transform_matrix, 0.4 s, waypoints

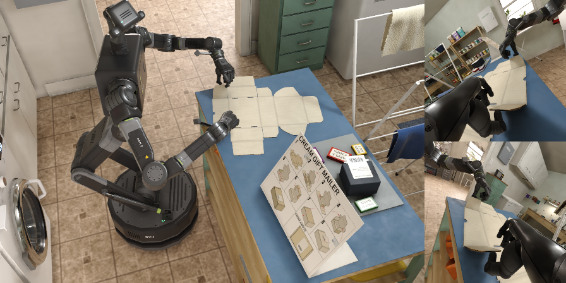R 438 -135 48, 3 40 -92, 46 81 37, 21, tips 19 23 104, 16 75 108, 6 43 74, -10 40 66, -21 39 60. L 436 139 47, 3 -40 -92, -47 80 -36, 21, tips 19 -23 104, 16 -75 108, 6 -43 74, -10 -40 66, -21 -39 60. Base. Camera 402 -1499 1412, -2 68 -73, 100 -2 -4
right matrix: -0.887 0.460 0.034 0.438 0.434 0.808 0.400 -0.135 0.156 0.370 -0.916 0.048; gripper: 0.021; thumb: 0.019 0.023 0.104; index: 0.016 0.075 0.108; middle: 0.006 0.043 0.074; ring: -0.010 0.040 0.066; little: -0.021 0.039 0.060
left matrix: -0.882 -0.471 0.032 0.436 -0.443 0.804 -0.397 0.139 0.161 -0.364 -0.917 0.047; gripper: 0.021; thumb: 0.019 -0.023 0.104; index: 0.016 -0.075 0.108; middle: 0.006 -0.043 0.074; ring: -0.010 -0.040 0.066; little: -0.021 -0.039 0.060
base: 0.000 0.000 0.000

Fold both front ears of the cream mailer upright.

right matrix: -0.888 0.459 0.034 0.436 0.413 0.763 0.498 -0.113 0.203 0.456 -0.867 0.064; gripper: 0.024; thumb: 0.020 0.020 0.106; index: 0.016 0.075 0.107; middle: 0.006 0.044 0.074; ring: -0.010 0.040 0.067; little: -0.021 0.039 0.059
left matrix: -0.883 -0.469 0.036 0.436 -0.424 0.760 -0.493 0.115 0.204 -0.451 -0.869 0.063; gripper: 0.022; thumb: 0.021 -0.023 0.106; index: 0.016 -0.074 0.108; middle: 0.006 -0.043 0.075; ring: -0.010 -0.041 0.066
base: 0.000 0.000 -0.002
